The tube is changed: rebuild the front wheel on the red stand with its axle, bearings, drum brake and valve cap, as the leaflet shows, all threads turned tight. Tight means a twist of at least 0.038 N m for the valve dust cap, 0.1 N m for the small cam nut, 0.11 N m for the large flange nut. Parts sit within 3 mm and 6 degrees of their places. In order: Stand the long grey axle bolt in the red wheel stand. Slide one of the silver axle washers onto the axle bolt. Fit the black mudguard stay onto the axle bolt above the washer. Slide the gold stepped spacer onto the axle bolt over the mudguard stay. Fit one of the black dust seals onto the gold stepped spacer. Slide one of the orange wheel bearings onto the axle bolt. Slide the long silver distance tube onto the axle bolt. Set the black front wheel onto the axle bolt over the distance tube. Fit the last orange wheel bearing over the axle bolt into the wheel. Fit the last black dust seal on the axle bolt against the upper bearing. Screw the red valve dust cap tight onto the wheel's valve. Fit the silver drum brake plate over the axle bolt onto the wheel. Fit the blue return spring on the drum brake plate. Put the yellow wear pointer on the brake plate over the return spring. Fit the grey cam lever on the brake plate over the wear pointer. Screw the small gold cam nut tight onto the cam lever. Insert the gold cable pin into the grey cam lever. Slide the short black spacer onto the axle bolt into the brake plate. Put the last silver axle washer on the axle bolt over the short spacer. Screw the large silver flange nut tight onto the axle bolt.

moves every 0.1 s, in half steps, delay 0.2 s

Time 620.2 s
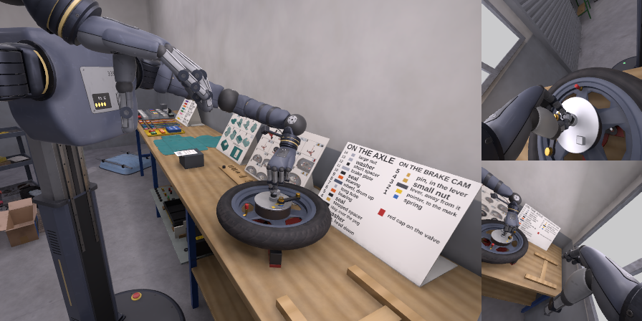C520 R474515346525597507593474527096t515489624i521603625m504605626r487605622l472603603e374502299 L530591441498600496556505583003t516466624i516441625m507455562r490457556l478458550e491530511

L500500500500532500500t501469486i507533483
L500500502500532500500
L500500502502532500500
L500500500502530500500
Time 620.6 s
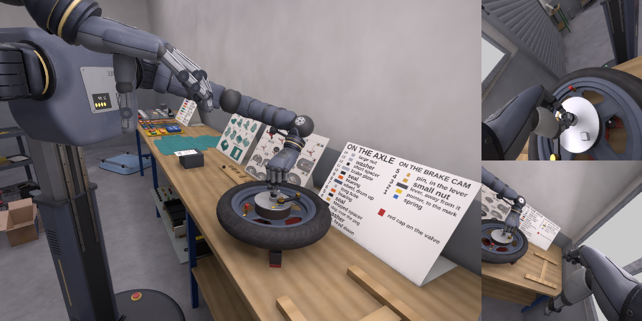C520 R474515346525597507593474527096t515489624i521603625m504605626r487605622l472603603e374502299 L530591440497600496574505567003t519466624i516441626m507455562r490457556l478458550e493530503

L500500500500518500500t498469486
hold
hold
L498500502500510500500
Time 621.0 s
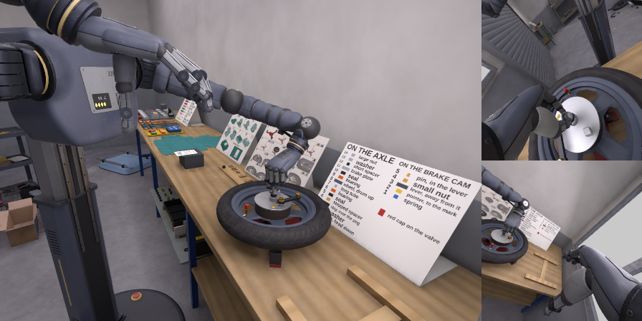C520 R474515346525597507593474527096t515489624i521603625m504605626r487605622l472603603e374502299 L530591440496600497584505554003t520466624i516441626m507455562r490457556l478458550e494529498

L498500502502520500500
L500500502502514500500t496469486i507534482
hold
hold
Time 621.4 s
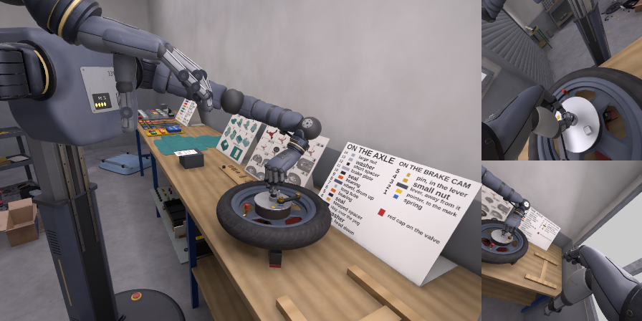C520 R474515346525597507593474527096t515489624i521603625m504605626r487605622l472603603e374502299 L530591440496600498588504547003t520466624i516441626m507455562r490457556l478458550e495529495

Lt495470486
hold
hold
L498500502500512500500t495470486e506490488
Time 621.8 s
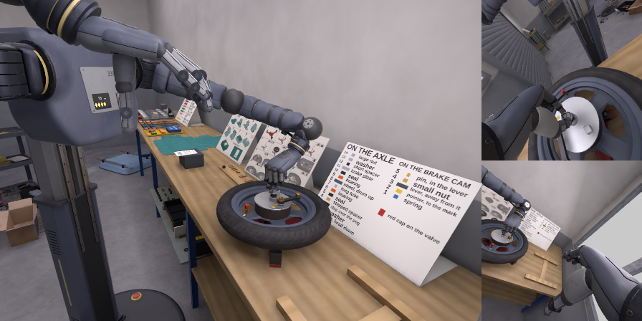C520 R474515346525597507593474527096t515489624i521603625m504605626r487605622l472603603e374502299 L530591440496600498588504547003t519466624i516441626m507455562r490457556l478458550e495529495

L498500502500520500500
L500500500500514500500t494470486
hold
hold
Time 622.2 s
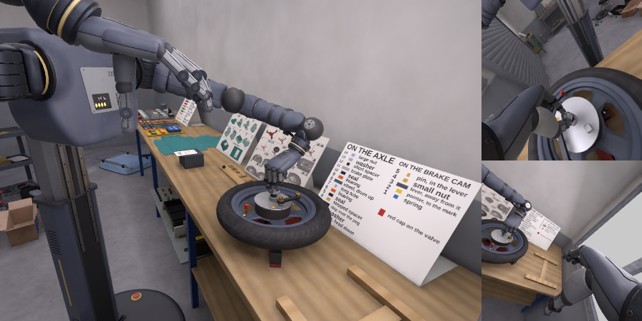C520 R474515346525597507593474527096t515489624i521603625m504605626r487605622l472603603e374502299 L530591440496600498592504539003t519466624i516441626m507455562r490457556l478458550e495527492

L500500502500510500500
L500500502500520500500
Lt493470485i507535481
hold
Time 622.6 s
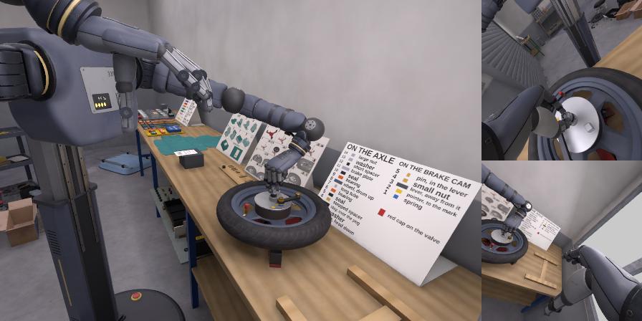C520 R474515346525597507593474527096t515489624i521603625m504605626r487605622l472603603e374502299 L530591440496600498595505532003t519466624i516441626m507455562r490457556l478458550e495527489

hold
L500500502500502500500
hold
hold
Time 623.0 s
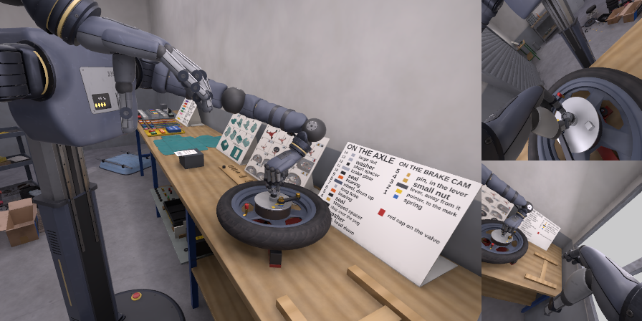C520 R474515346525597507593474527096t515489624i521603625m504605626r487605622l472603603e374502299 L530591440495600498595505531003t518466624i516441626m507455562r490457556l478458550e496527489

Lt497477491i505527487
Lt498492498i502510497
Lt500501500i500499500
Lt499502500i499498500
Lt499503500i500497500
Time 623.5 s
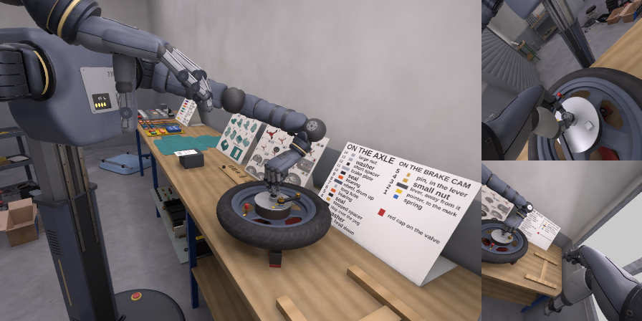C520 R474515346525597507593474527096t515489624i521603625m504605626r487605622l472603603e374502299 L530591440496600499595505531005t519467624i515439626m507455562r490457556l478458550e496527489

Lt499504500i500497500
Lt498505500i500495499m500501505r500500503l500502504
Lt498503500i500497499m500501504r500501504l500501503
Lt498501500m499501507r500502507l501502505
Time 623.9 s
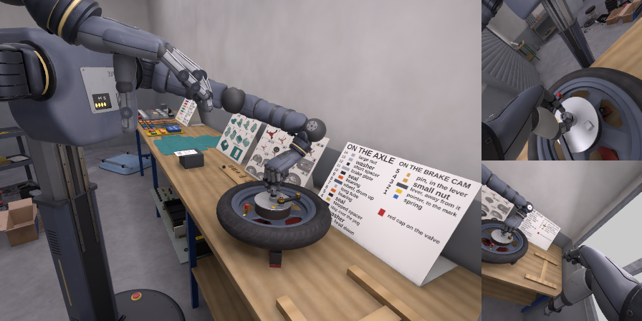C520 R474515346525597507593474527096t515489624i521603625m504605626r487605622l472603603e374502299 L530591441496600499595505530011t518471624i515436626m507455563r490457556l478458551e496527489

Lm499500504r500501504
Lm500499504r500499503l500500502
Lt499500500m500500502r500500502l500500502
Lm500500502
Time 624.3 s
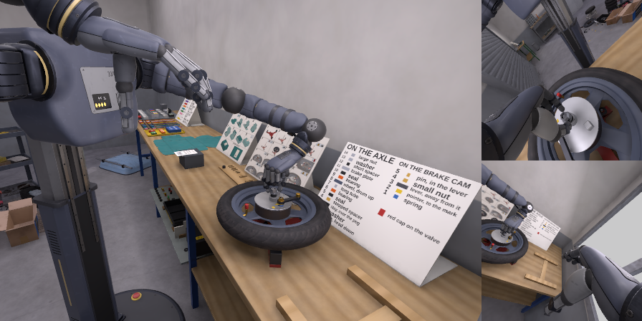C520 R474515346525597507593474527096t515489624i521603625m504605626r487605622l472603603e374502299 L530591440496600499595505530013t516473624i515433625m506456570r490459562l479461556e496527489

Lm500500502r500500502l500500502
Lm500500502r500500502l500500502
Lm500500502r500501501
Lr500501501
L498498500500494500500
L498498500500462498500
